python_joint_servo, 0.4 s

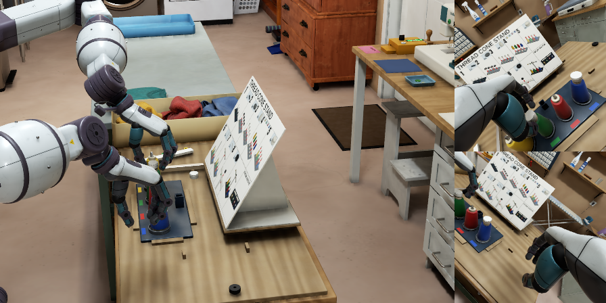R joints 137 85 -116 135 61 -56 46, 567 -329 181, 0 0 -100, 98 22 0, 33, tips 21 31 153, 33 84 154, 9 85 154. L joints 127 41 -112 130 46 -70 91, 614 38 144, 1 0 -100, -98 17 -1, 33, tips 21 -31 153, 34 -84 154, 9 -84 155. Torso joints 439. Base. Camera 563 -1747 971, 13 90 -41, 99 -15 -2
right.servo_j([2.393, 1.484, -2.033, 2.348, 1.068, -0.974, 0.799])
right.gripper.move(0.033)
right.move_thumb(0.021, 0.031, 0.153)
right.move_index(0.033, 0.084, 0.154)
right.move_middle(0.009, 0.085, 0.154)
left.servo_j([2.221, 0.715, -1.958, 2.270, 0.804, -1.214, 1.595])
left.gripper.move(0.033)
left.move_thumb(0.021, -0.031, 0.153)
left.move_index(0.034, -0.084, 0.154)
left.move_middle(0.009, -0.084, 0.155)
torso.move(0.439)
base.move(0.000, 0.000, 0.000)

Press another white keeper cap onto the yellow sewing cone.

right.servo_j([2.393, 1.483, -2.032, 2.349, 1.067, -0.975, 0.802])
left.servo_j([2.253, 0.752, -1.937, 2.281, 0.860, -1.214, 1.553])
left.gripper.move(0.039)
left.move_thumb(0.021, -0.028, 0.153)
left.move_index(0.033, -0.087, 0.154)
left.move_middle(0.009, -0.088, 0.154)
